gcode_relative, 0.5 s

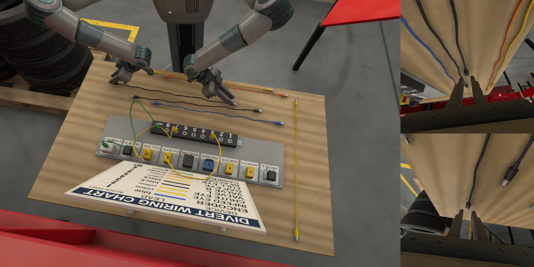R 438 -342 902, -14 -69 -71, 98 -19 0, 24. L 558 216 902, 16 69 -71, -98 22 0, 21. Base. Camera 1111 37 1773, -40 3 -92, 3 100 2

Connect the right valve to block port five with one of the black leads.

T1 G91 G1 X0.3 Y1.5 Z-14.6 A-0.2 B-0.2 C0.0 S24.0
T2 G91 G1 X-1.2 Y0.9 Z-14.0 A0.0 B0.5 C-0.6 S21.2
